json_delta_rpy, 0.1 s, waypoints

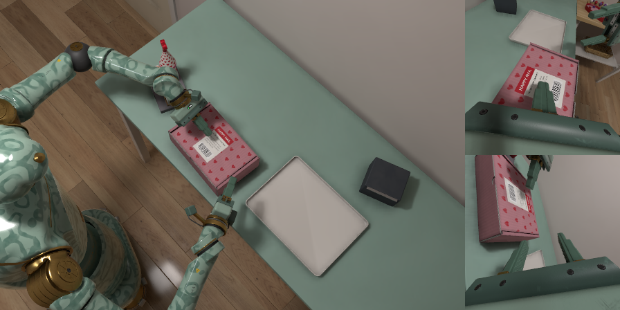R 608 -177 158, 67 69 -26, 30 6 95, 60. L 634 30 125, 29 -74 -61, -93 -37 0, 0. Base. Camera 413 -549 1439, 18 33 -93, 89 -46 1

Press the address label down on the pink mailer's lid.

{"right": {"position": {"x": -1.0, "y": 0.4, "z": 0.0}, "rotation": {"roll": -0.3, "pitch": 0.0, "yaw": 0.3}}, "left": {"position": {"x": 3.5, "y": -24.0, "z": -34.0}, "rotation": {"roll": 0.2, "pitch": -1.5, "yaw": -5.7}}, "base": {"forward": 0.3, "left": 0.2, "turn_left": 0.0}}
